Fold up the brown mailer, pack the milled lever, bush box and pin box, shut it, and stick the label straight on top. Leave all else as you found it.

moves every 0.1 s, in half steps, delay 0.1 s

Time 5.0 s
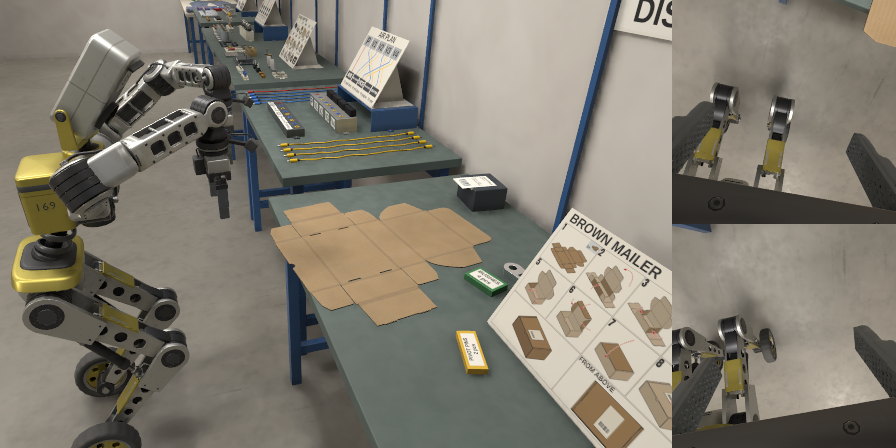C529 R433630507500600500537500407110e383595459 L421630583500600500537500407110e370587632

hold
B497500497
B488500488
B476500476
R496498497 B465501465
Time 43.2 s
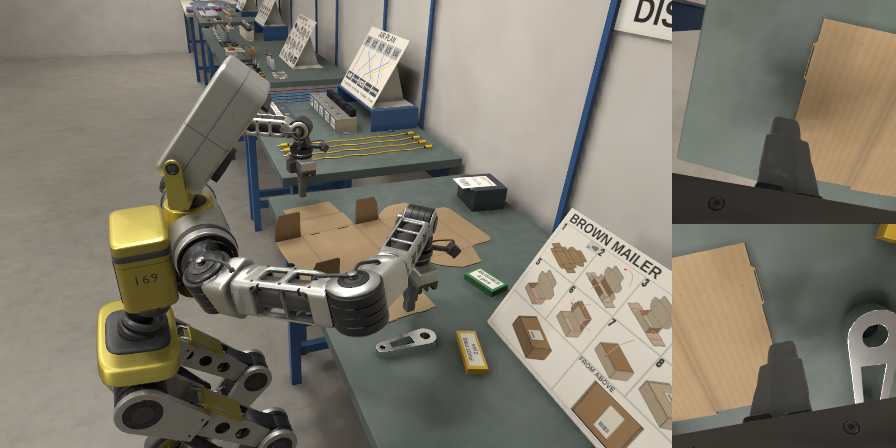C529 R540672466499600501543501410000e507617402 L474672607500600499542499409000e402616613

R504536499 L503536507
R500534502 L502536500
R499522504 L502522498
R497508504 L501506496
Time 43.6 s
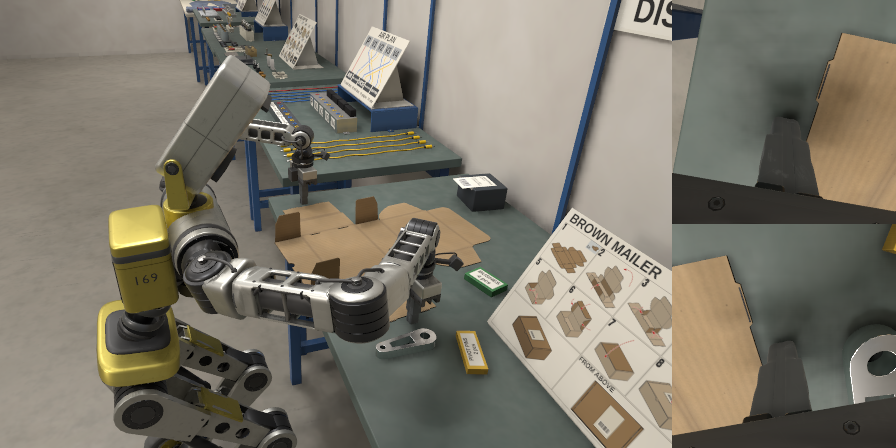C529 R542679465500600500543500410000e508620402 L475679608500600500542500409000e403618614

R494506511 L506502489
R490506521 L510504479
R491506519
R494504509 L503502492
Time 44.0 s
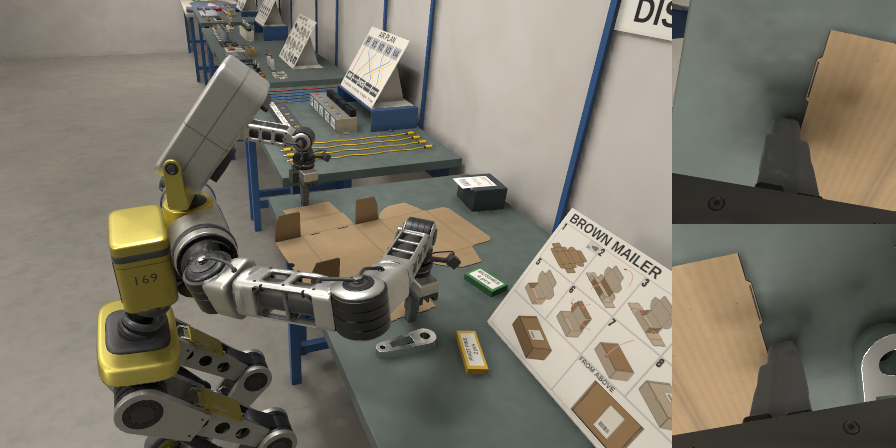C529 R541679468501600500543500410000e508620403 L476679606500600501542500409000e404617614

R497496504 L503492494
R497484506 L503482496
R497468506 L503468494
R496462510 L503462492
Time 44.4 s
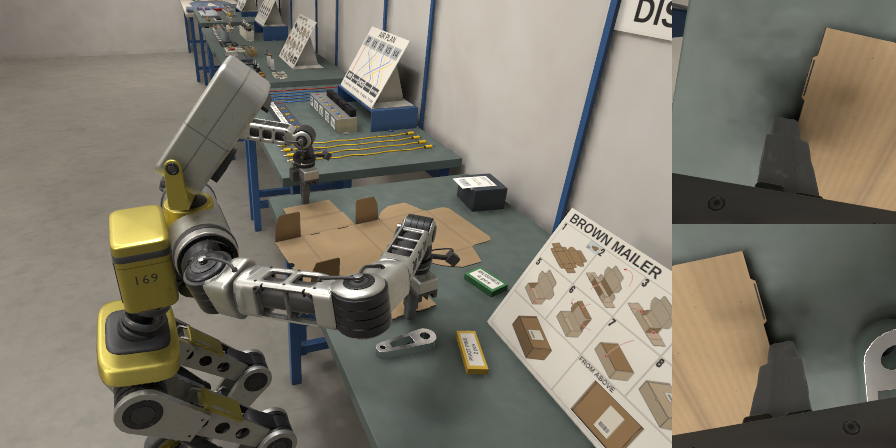C529 R540677468500600500543500410000e508619403 L476677606500600500542500409000e404617613

R493460515 L506460487
R491460519 L509462483
R488462524 L512464478
R487466528 L513466474
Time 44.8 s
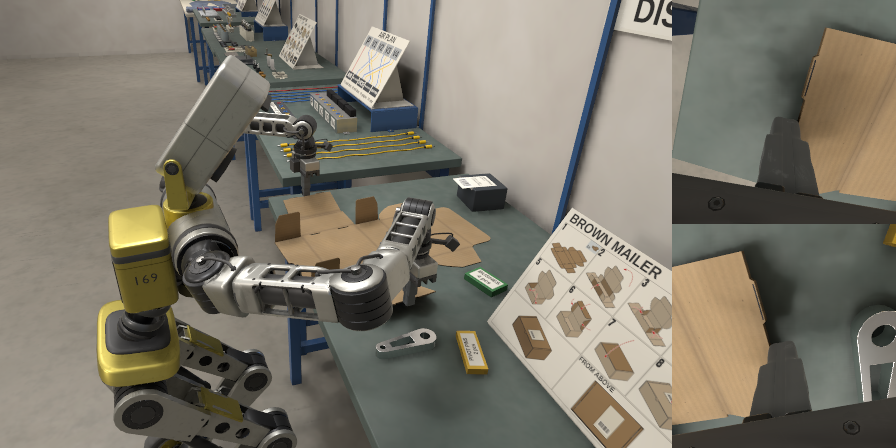C529 R539669470500600499542499409000e508616405 L477668604499600501543501410000e405614613

R487470530 L513468472
R490480523 L510480479
R509512483e494500487 L493512519
R525546445 L474546556
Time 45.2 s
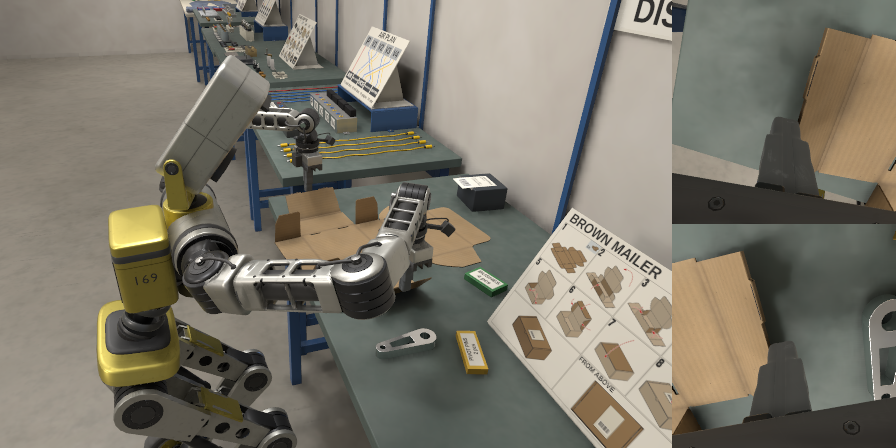C529 R538663474500600500543500410000e509613408 L478663600500600501542501409000e408611612

R522568455 L478570545
R507574483 L491574517
R500548498 L500548502
hold
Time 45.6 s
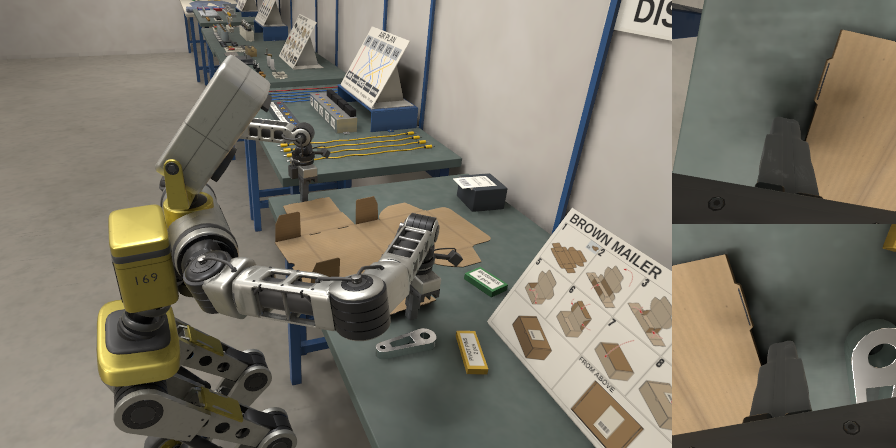C529 R541678466500600500543500410000e508619402 L475678608500600500542500409000e403618614

R500500500 L500500500
hold
L500500500
hold
R497498504 L503500496
R494498513 L508500489
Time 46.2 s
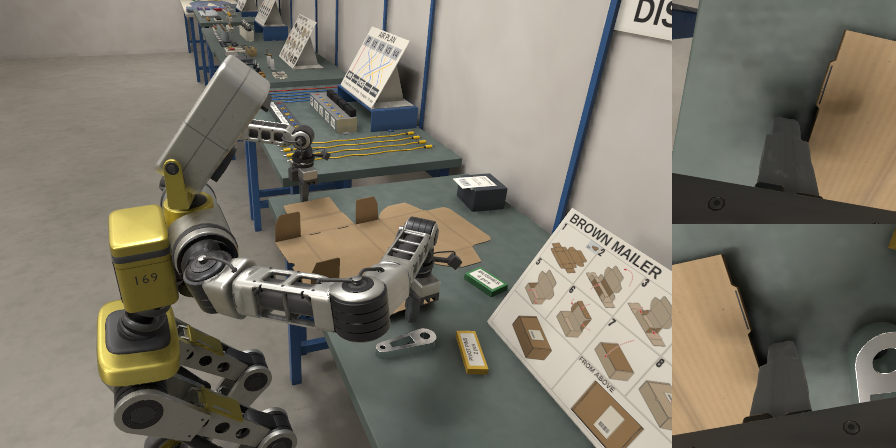C529 R541678466500600500543500409000e508620402 L475678607500600500542500409000e403619614

R493488519 L509490483
R493472519 L509470481e509482495
R490460525 L512456476e515472492
R481456537 L519456463
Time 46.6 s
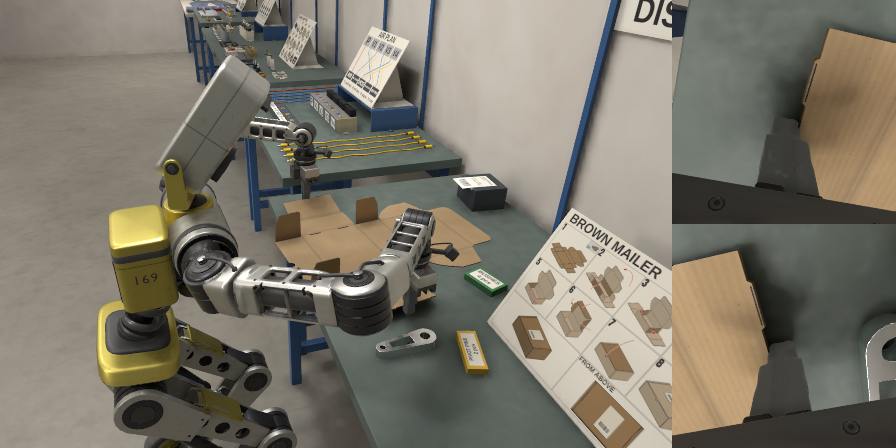C529 R540674470500600500542500409000e509618404 L477674604500600501542501409000e405617613

R475460555 L525462447
R468470570e512472549 L532470432
R465468575 L535468425
R468444570 L534444431
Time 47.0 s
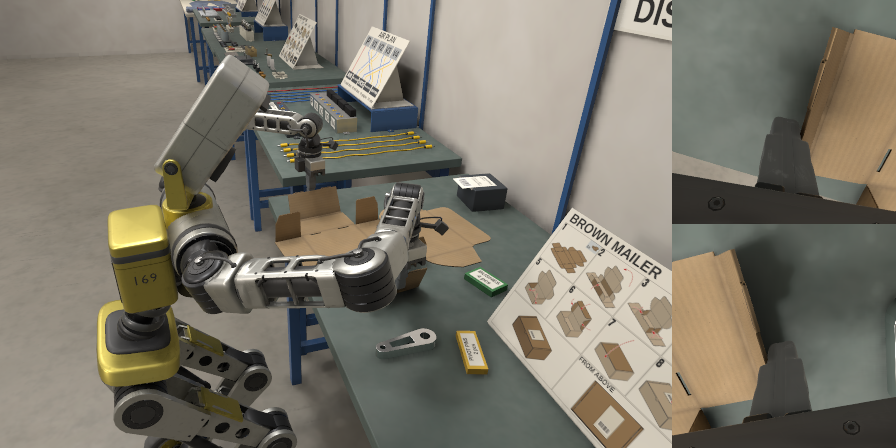C529 R534665481500600500543500409000e510613411 L482665593500600501542501409000e411610611

R466430569 L532430430
R465448573500500500500 L535446427e548456470
R465470573 L535470427e550464468
R468486570 L532488432e547476472
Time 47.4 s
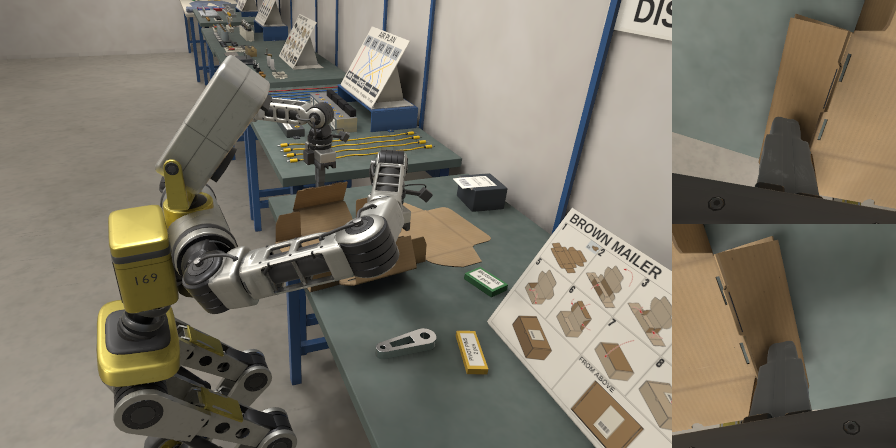C529 R527652497500600500542500409000e512605425 L489652577500600501542501409000e421602606

R478496549 L524498451e534486479
R490502523 L512500478
hold
hold
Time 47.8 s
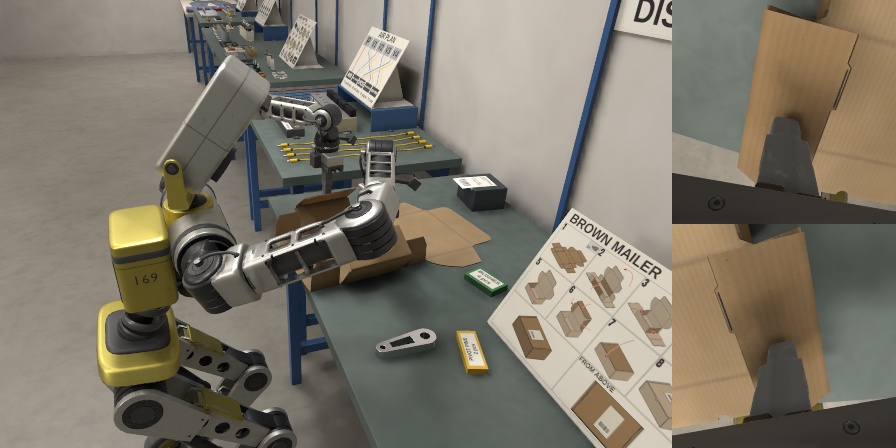C529 R523651505500600500542500409000e512603434 L493651569500600500542500409000e429598601

hold
R503462496 L499464506
R505424493 L498426512
R503408496 L497408504
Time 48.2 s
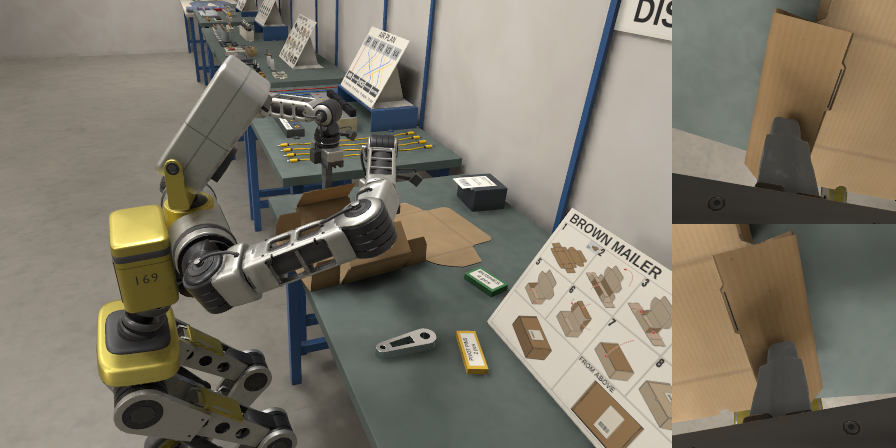C529 R524646504500600500543500409000e511602434 L493646570500600500542500409000e428597601

R491416503e479462515 L503416492500496500540e504466474
R445452503e481466503 L524450468500474500540e525464462
R398492503e486476489 L542488444500450500540
R382516504e489482492 L542518442500438500525
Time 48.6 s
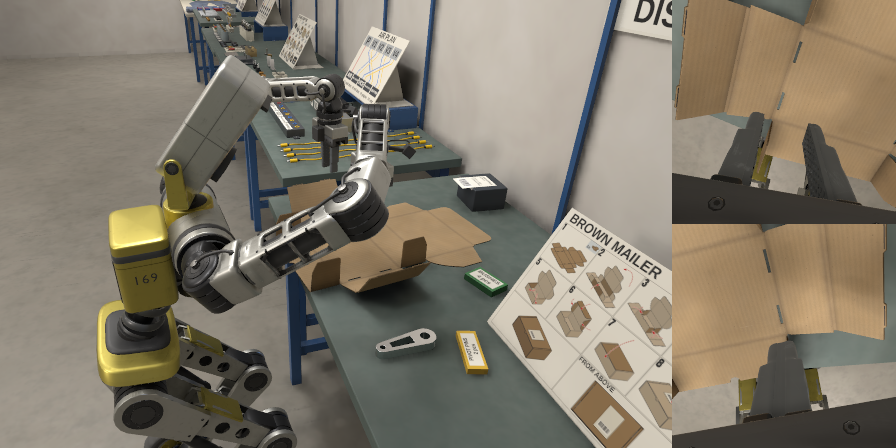C529 R515632505500600500543500410000e507595436 L496632566500600500554500416043e430591595

R383528511e491486505 L534536455500436500500
R387544519e492490521 L523556473500436500500
R392560526e493492539 L515572486500436500500
R398566538 L509580493500436500500
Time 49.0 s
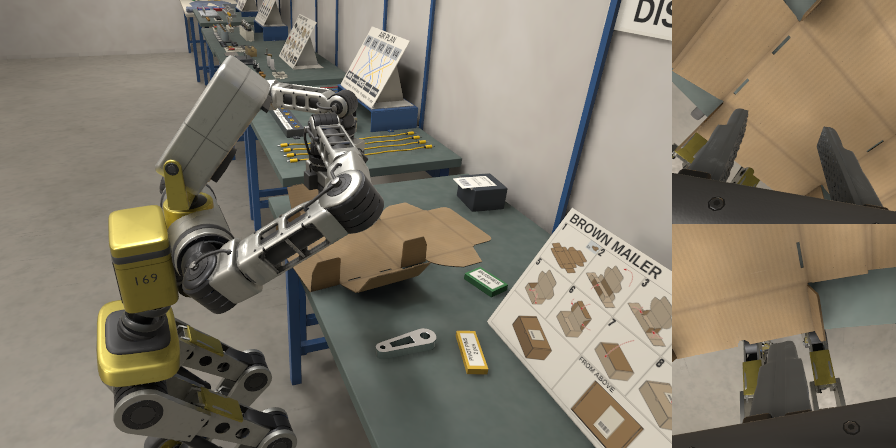C529 R490640508501600500543500410000e505591437 L503641557499600500587501451059e438588588

R403566546 L507580495500438498500
R411566560 L507582493500438498500
R419564571e475504601 L507580493498438500500
R428560579e466508604 L507578495498440500500
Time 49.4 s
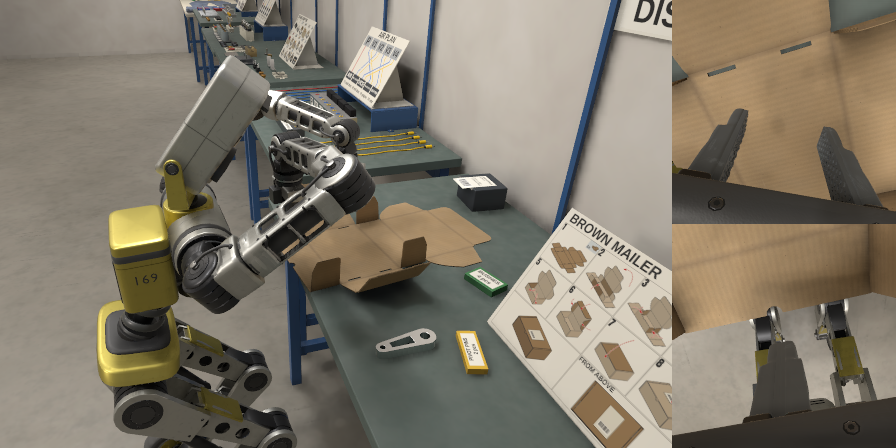C529 R470654519500600500543499410000e503590453 L505659555500600500600500497059e441591588

R435556582e463518601 L505574495500444498500e520524501
R447554584e462526595 L503562494500454498500e519526505
R460552582 L502550498500466500500
R474542571 L502542500500476500500e513522504
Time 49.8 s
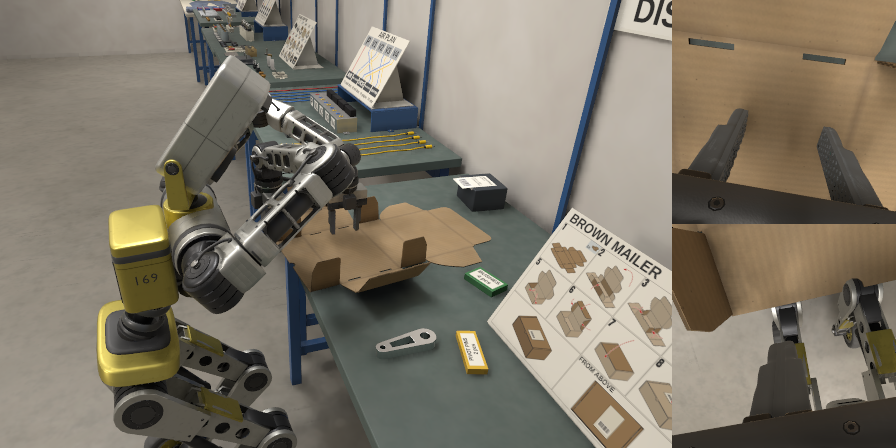C529 R457666537500600499543499410000e494594475 L506674555500600500593500536059e446596588

R489532553 L500534498500484500500e510528510
R497518532 L500518500500492500500
L500514500500496500500
hold
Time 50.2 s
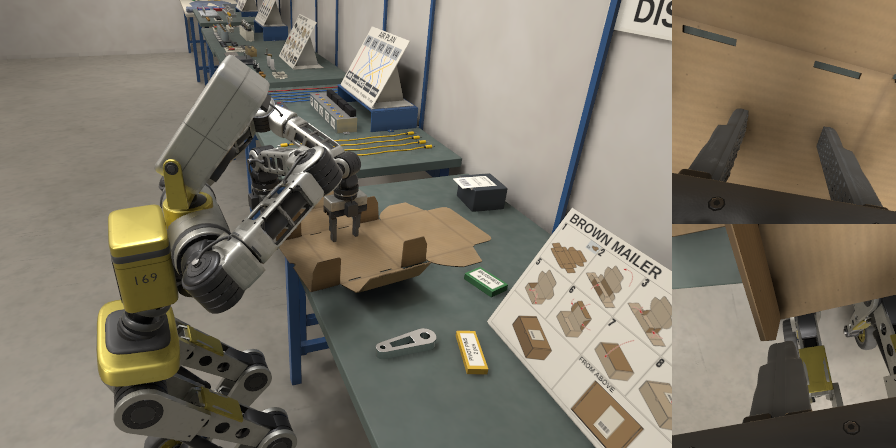C529 R454671547500600500543500410000e489599486 L506678554500600500589500545058e448600590

hold
hold
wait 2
R504498503
hold
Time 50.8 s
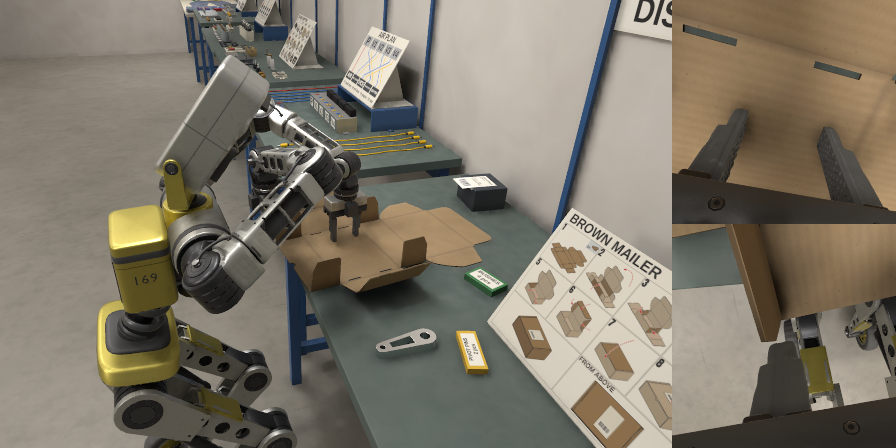C529 R454671547500600500543500410000e489599486 L506678555500600500589500545059e448600590

R502500500
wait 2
R510500504
R519496507500500498500
R519488507503500492500
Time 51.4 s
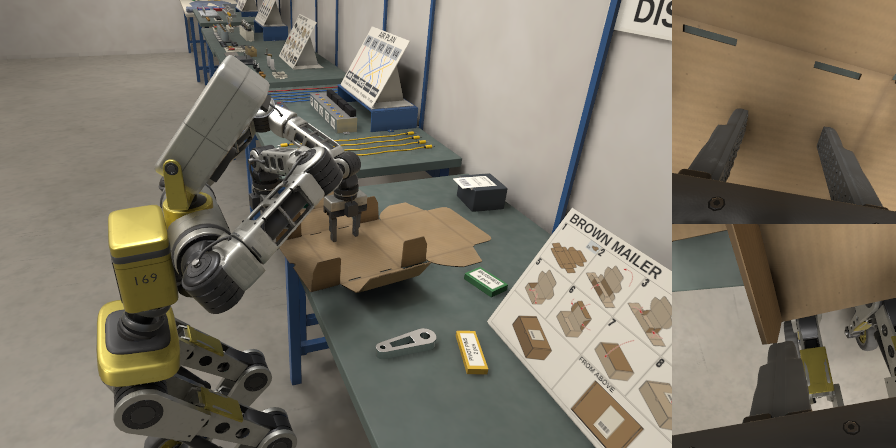C529 R455671547500600500543500410000e489600486 L506678555500600500589500545059e448600590

R515480507506500487500
R519472509509500481500
R528468513510500475500
R538470517513500472500
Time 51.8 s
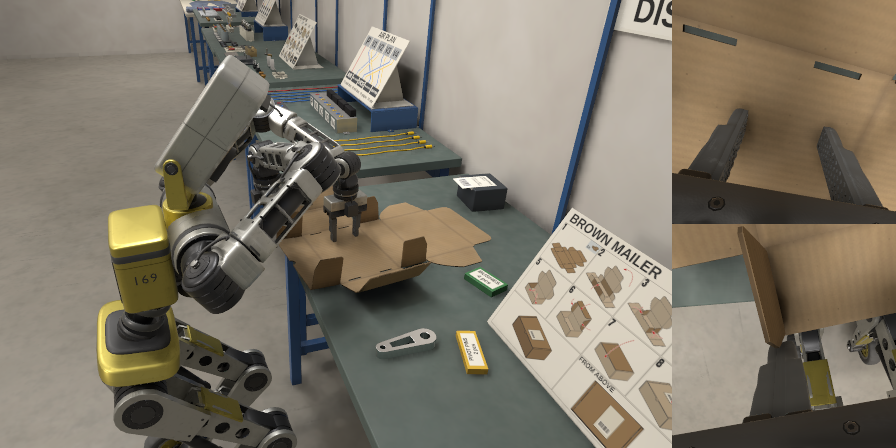C529 R458667549509599505543500410000e487596485 L506678555500600500589500545059e448600590

R544472518513500472500
R549478521513502472500
R553484523513502470500
R555490523513500470500
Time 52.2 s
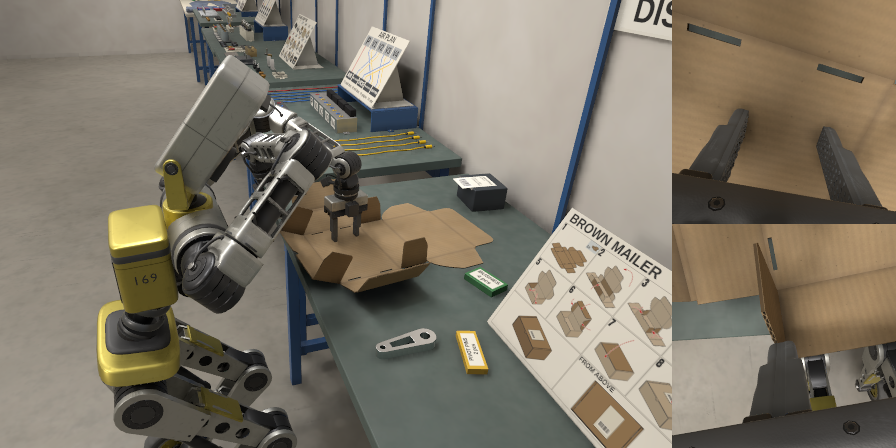C529 R466660552528595514543500410000e483589483 L506678555500600500589500546058e448600589

R557496524513500472500e480484499
R555500523510500477500
R551502523509500483500e503508505
R545508520506500489500e517520507
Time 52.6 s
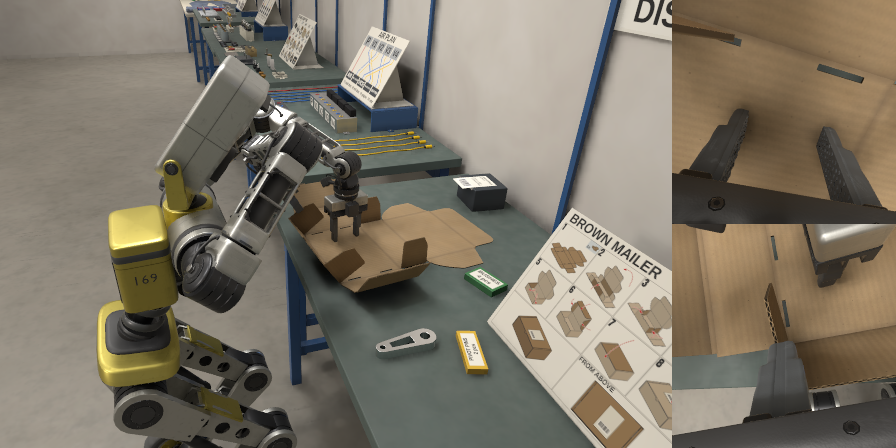C529 R476657557547586522543500410000e479586483 L506678555500600500589500546058e448600590

R536516516503500492500e517522509
R521524510
R508528503 L496510499
R500528500 L506488503
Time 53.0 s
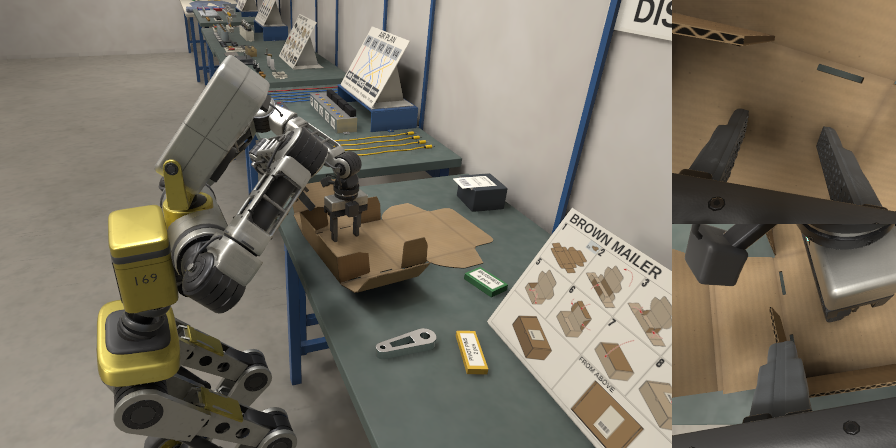C529 R484657560553581526543501410000e482589484 L506678555500600500589500546058e448600590

R496528497495500503500 L519462509500498500500
L542454525500490498500
L560464541500482500500
L575476551500474500500
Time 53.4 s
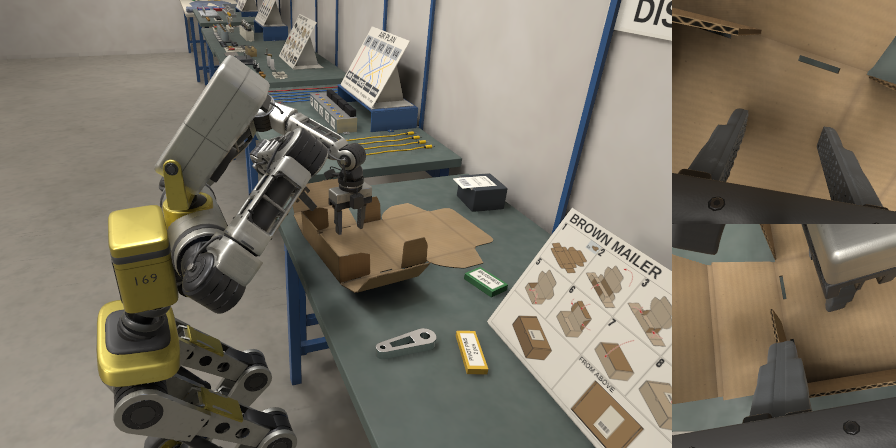C529 R484657560554580526542501409000e482589484 L511672557500600500587500549059e448599588

L580484556500470500500
L573490559500472500500
L559492559500476500500
L525498559500486500500
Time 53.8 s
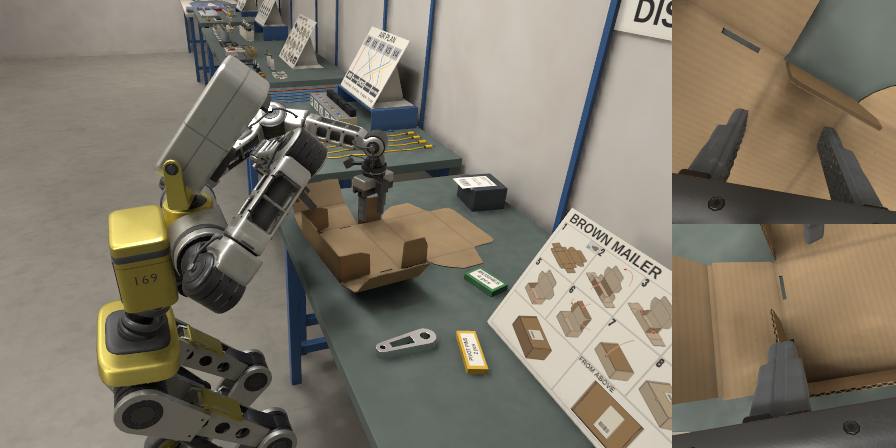C529 R484657560554580526542501409000e481589484 L527668569500600500575500566059e457605583

L493504554500494498500
L488504534
L496502511
hold
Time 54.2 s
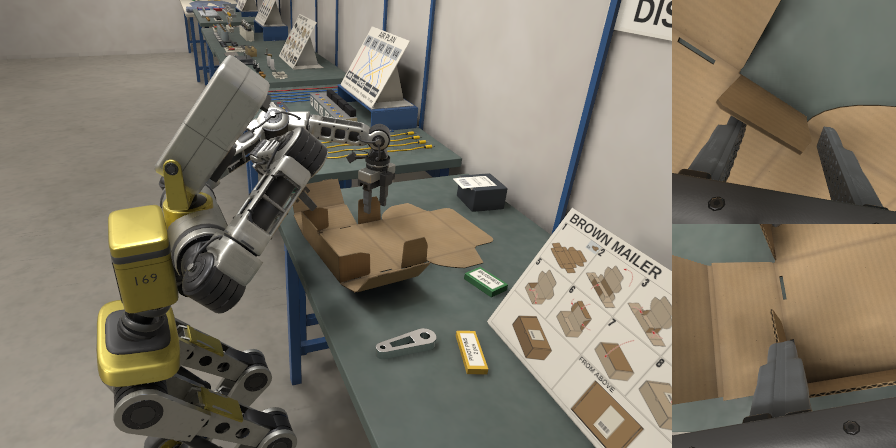C529 R484657561554580526542501409000e481589484 L529668579500600500570500571059e457607584

hold
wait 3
L502504502
hold
hold
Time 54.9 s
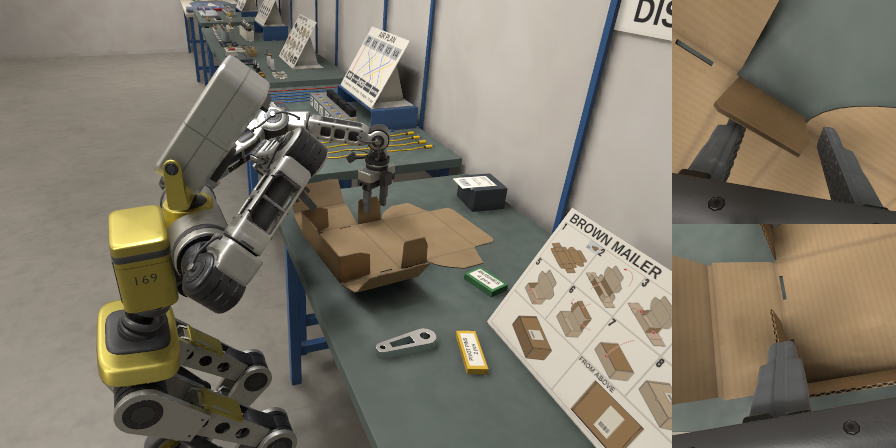C529 R484657561554580526542501409000e481589484 L529668579500600500570500571059e457607584

hold
L495500493500502500500
L490498488500504500500e496484499
L488488490500504500500
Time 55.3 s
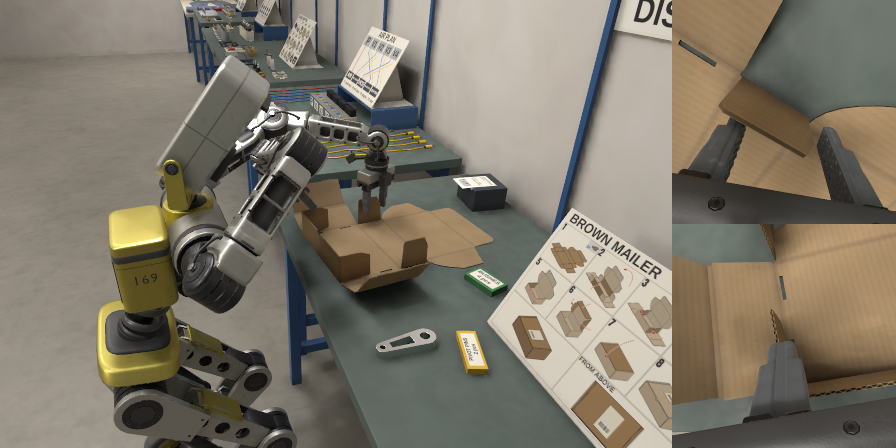C529 R484658561554580526542501409000e481589484 L528668578500600500571500570059e456607585

L487482492
L483476493
L477474490500502502500
L469474489500508502500
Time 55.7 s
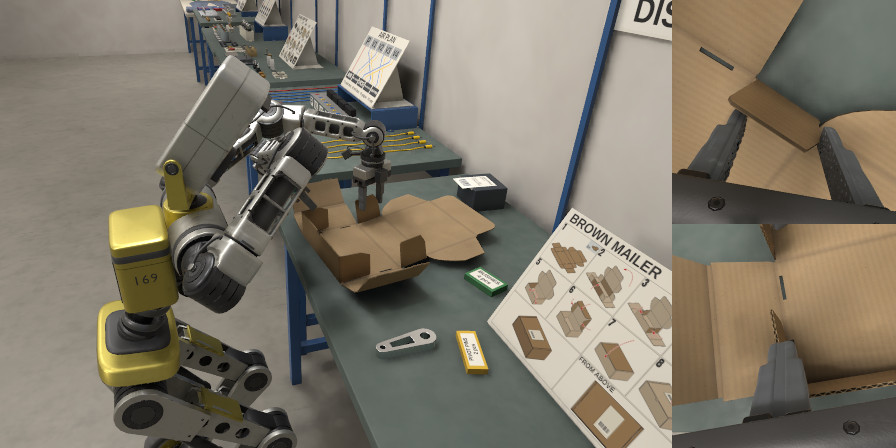C529 R484658561554580526542501409000e481589484 L525663577501600500572499569059e453603585

L463474490500516502500
L457478489500522502500
L452484486500526502500
L450490485497526504500
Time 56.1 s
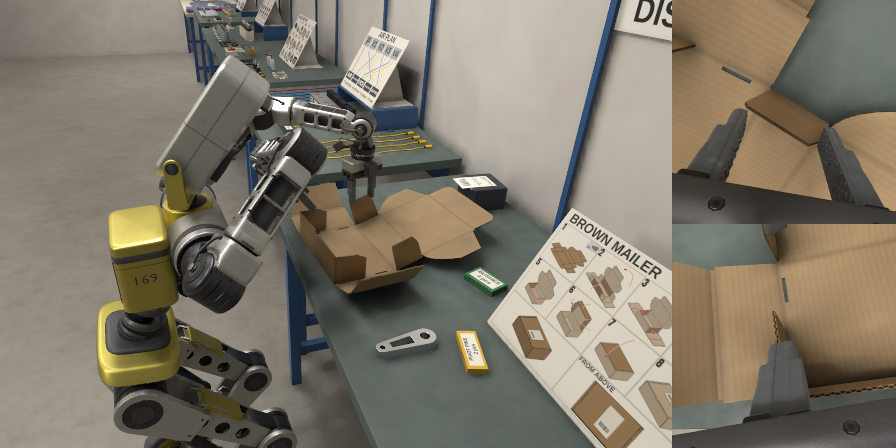C529 R484658560553581526542501409000e482589484 L517658574502600501581498559060e447598589

L448498485497526504500
L448506485499526504500
L448514485499524506500
L452522486499518506500
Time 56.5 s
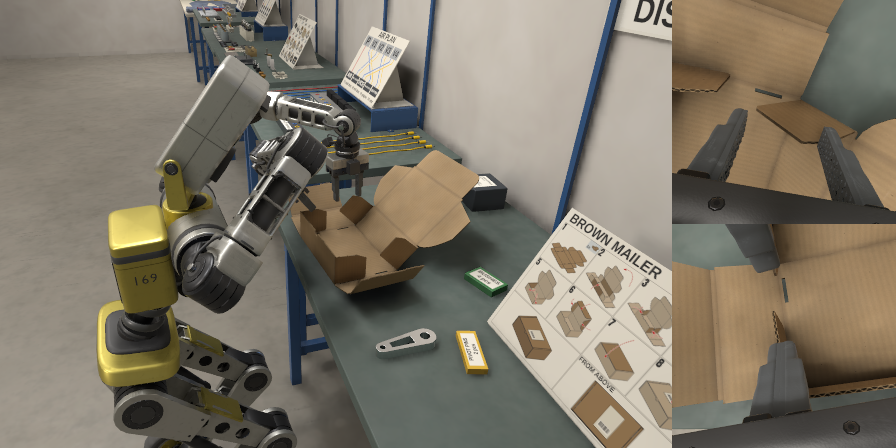C529 R484658560553581526542501409000e482589484 L507655571503600501590497543059e438595594

L456528486499510506500e478500512
L465532490e486500508
L473534493497502508493
L480536497
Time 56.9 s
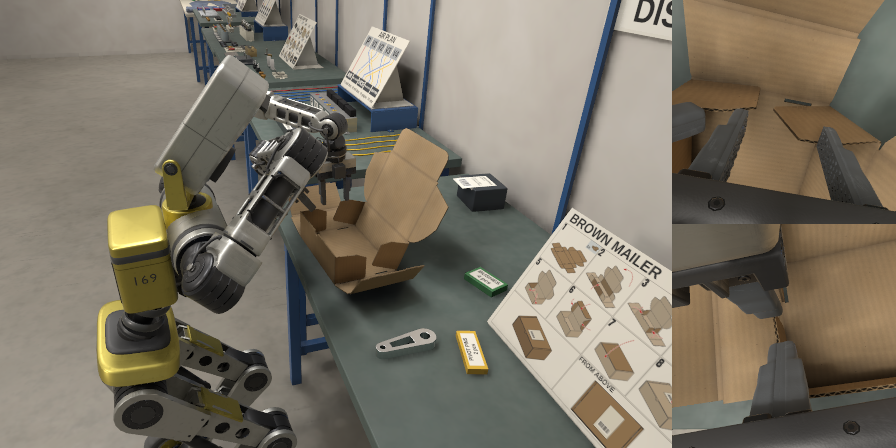C529 R484658560553581526542501409000e482589484 L498657568503600501593497537058e432594597

L490536498499500508500
L498532502
hold
L501528506
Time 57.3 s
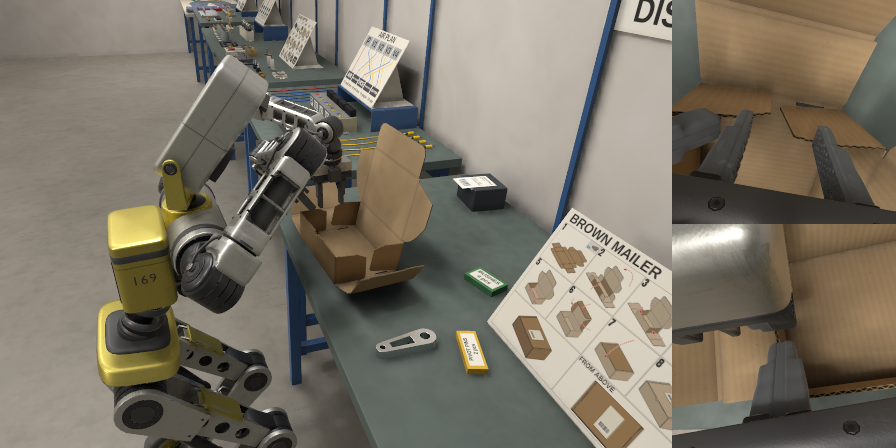C529 R484658560553581526542501409000e482589484 L496658566503600500593497536050e431595598

hold
hold
hold
L496522501
L490518498499500506496
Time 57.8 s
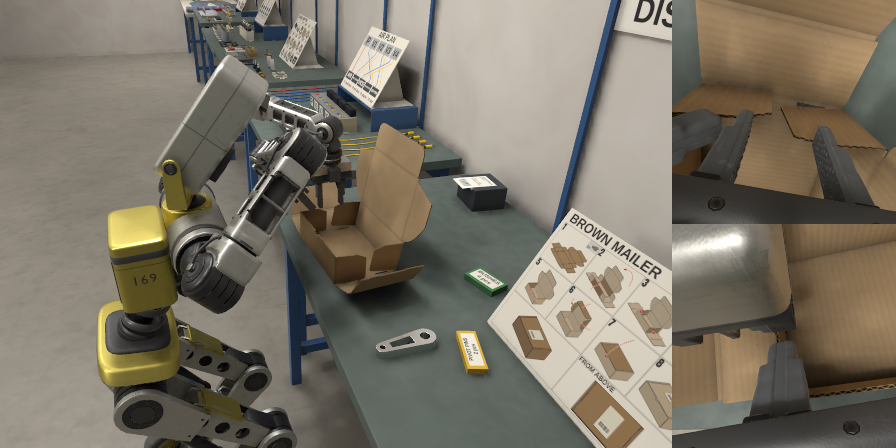C529 R484658560553581526542501409000e482589484 L496659566503600500593497536050e430595598

L490518498499500506500
L492518499499500506495
L496518499
L498518502
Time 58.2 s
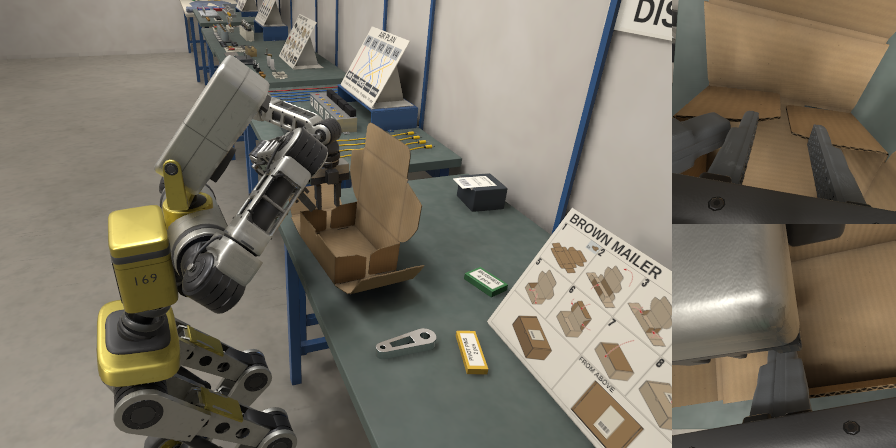C529 R484658560553581526542501409000e482589484 L494660565501600500593499536042e430595598

L498522502
L498524502
L498524502
hold
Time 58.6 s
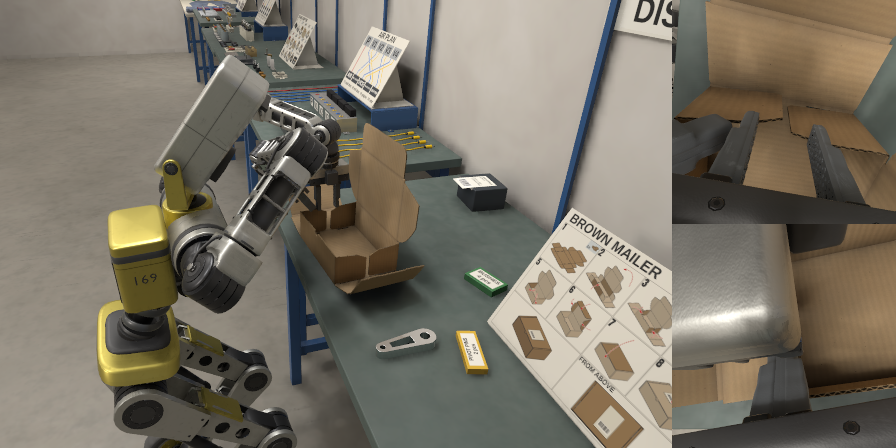C529 R484658560553581526542501409000e482589484 L494660565501600500593499536042e430595599

hold
R486502487
R474484471495500507500
R474470439493502515500
R481466410490504521500
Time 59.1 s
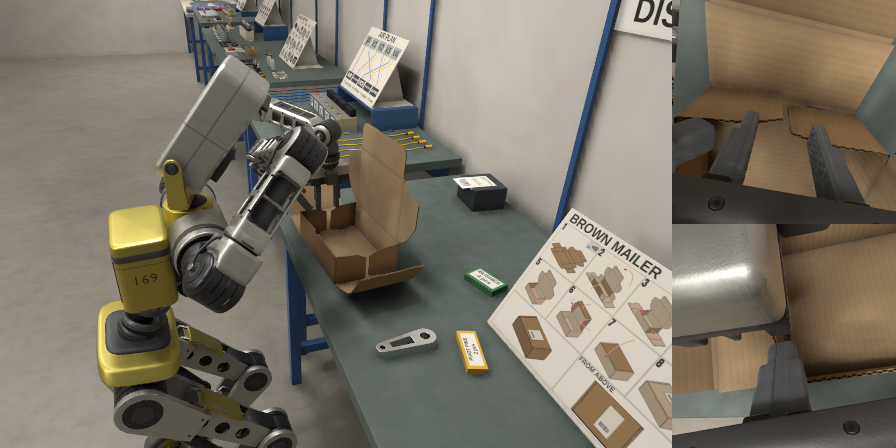C529 R481656557551582524542500409000e482587482 L494660565501600500593499536041e430595599

R485470394490504525500
R491476387491504529534
R505482387495502530500e558498386
R519486390501500531500e558514372
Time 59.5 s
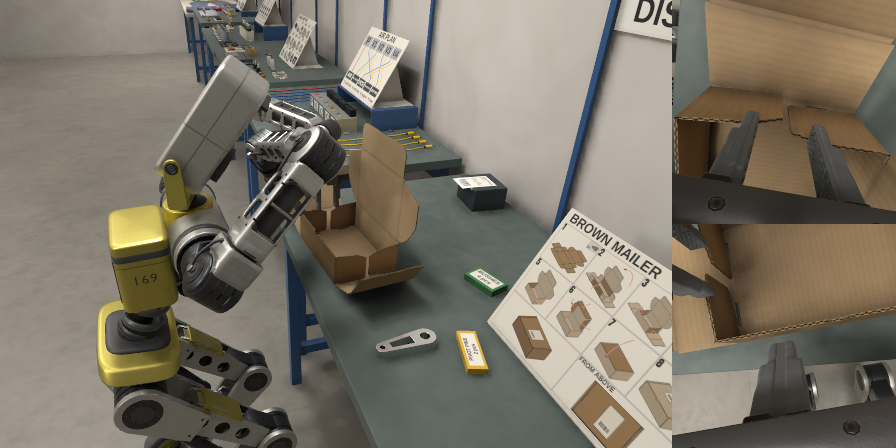C529 R477649535536591518540502408000e492583464 L494660565501600500593499536041e430595599

R534490394507498532500e559536354
R546494396511496530500
R552496397513496531500
R556498398515496531500
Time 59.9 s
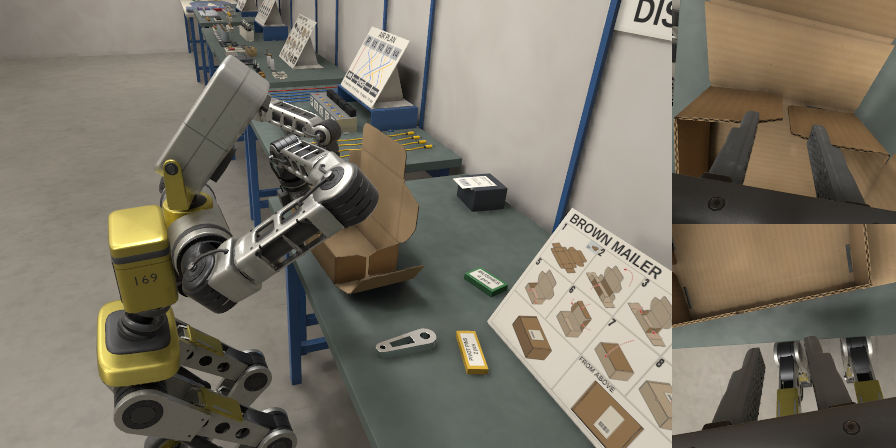C529 R484646511515596524540516410034e504590432 L494660565501600500593499536041e430595599

R559498401515494531500e489590348
R563500405517494529500e470586367
R569504416520496528500e462582390
R579508426522498524500e459572416
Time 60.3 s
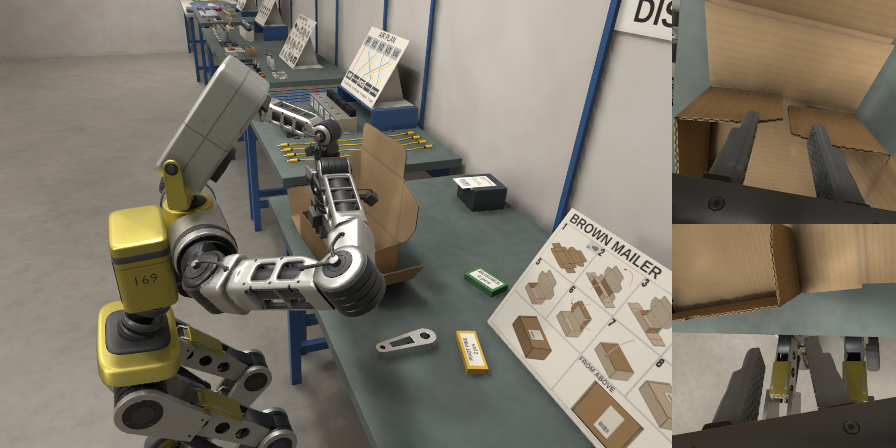C529 R496646489492593537537537415034e503609399 L494660565501600500593499536041e430595599

R592512436525498518500e462556439
R600516446528498515500
R605518453528500515500
R602522458528500513500
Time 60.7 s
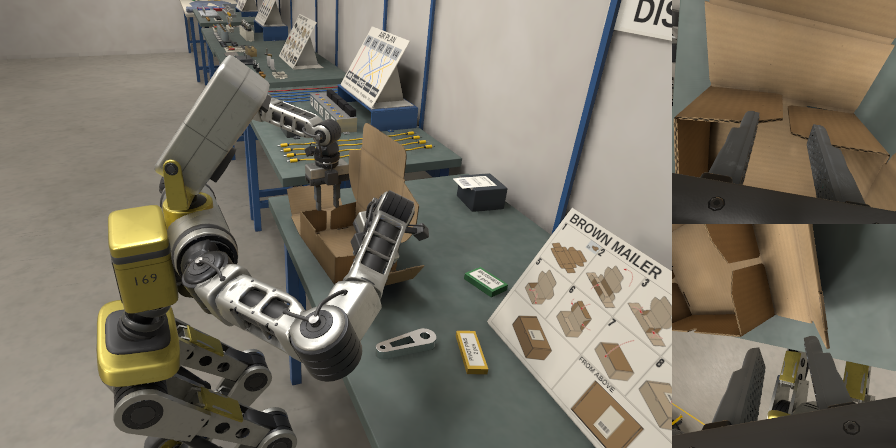C529 R516648475478581554531558425034e495623384 L494660565501600500593499536041e430595599

R584534470527500511500
R560546484523500508500
R528562503517500507500
R506570515511502504500
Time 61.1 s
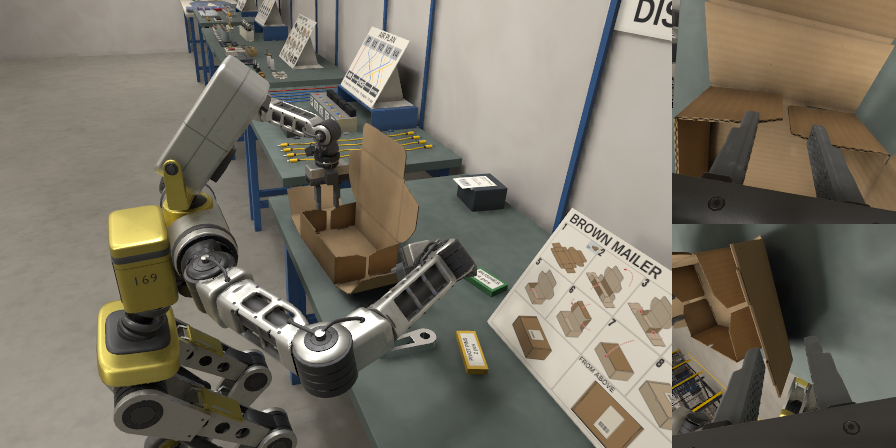C529 R534655467471566569526575439034e495629384 L494660565501600500593499536041e430595599

R498546514506502501500
R499516506
R502502502500500500500
hold
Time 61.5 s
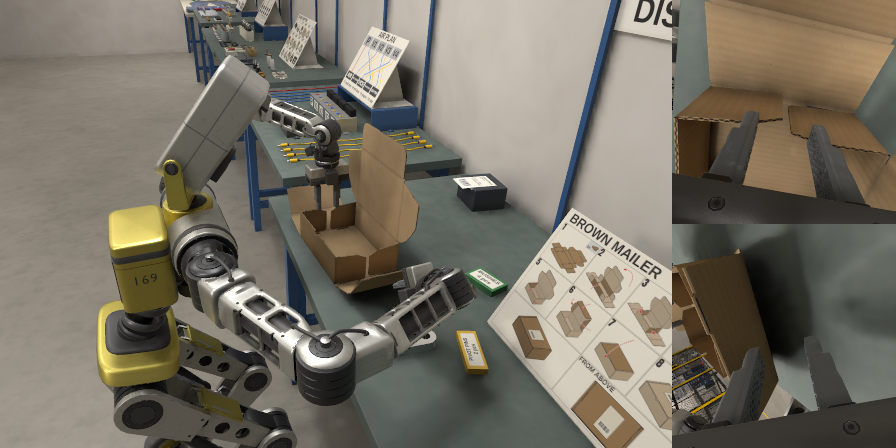C529 R534664469470562573524579443034e495632384 L494660565501600500593499536041e430595599

R499500504500500502517
R492500523504500503500
R485498542508500503529
R482500546508500503500
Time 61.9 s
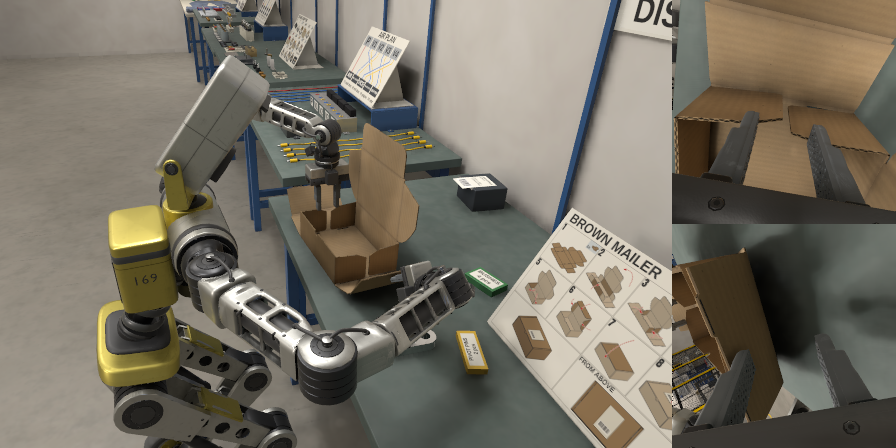C529 R533664473469560574523580445065e496632384 L494660565501600500593499536041e430595599

R482502546508500503509e508498512
R479500553506500503500e514498515
R477498561504500503504e517498519
R477498561e519498521
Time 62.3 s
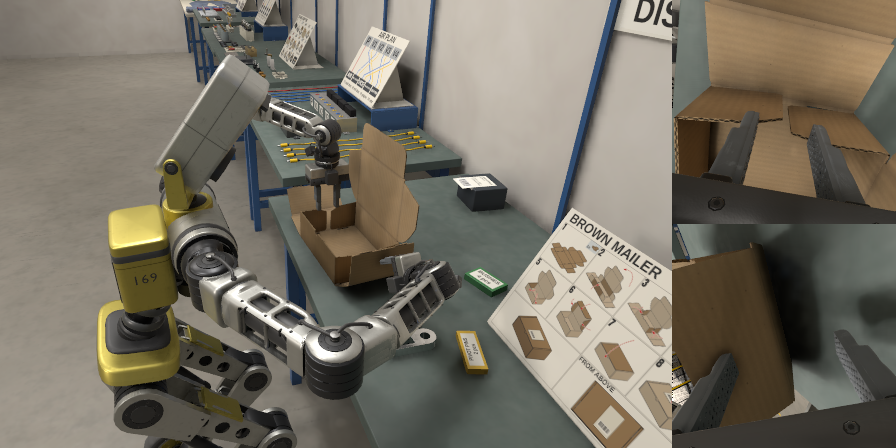C529 R528664484468555577521583449084e498632387 L494660565501600500593499536041e430595599

R478500555e519498521
R480500547498500498500e517496521
R483500542496498497500e517492521
R486496536490498496500e518484525
